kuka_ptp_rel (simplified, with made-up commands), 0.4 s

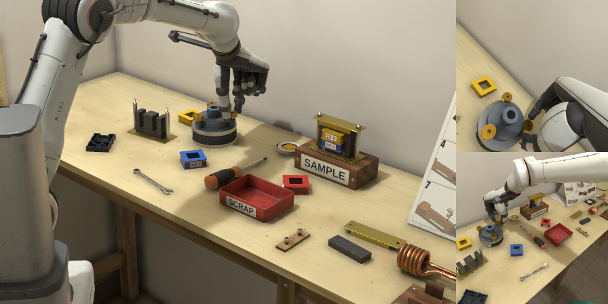R joints 39 26 85 -1 37 -21, 642 -423 89, 1 1 -100, 84 -54 0, 17, tips 21 39 177, 22 94 178, 9 62 95, -14 59 84, -31 57 77. Torso joints 371. Base. Camera -1066 -263 799, 90 -8 -43, -8 -100 1

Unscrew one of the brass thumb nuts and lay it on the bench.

PTP_REL {A1 -4.48, A2 -0.30, A3 0.51, A4 -26.51, A5 3.27, A6 40.01}
GRIP(17.6)
SET_middle({middle_x 0.1, middle_y 0.1, middle_z 0.9})
SET_ring({ring_x -0.8, ring_y -0.8, ring_z 7.6})
SET_little({little_x -0.4, little_y 0.0, little_z 3.5})
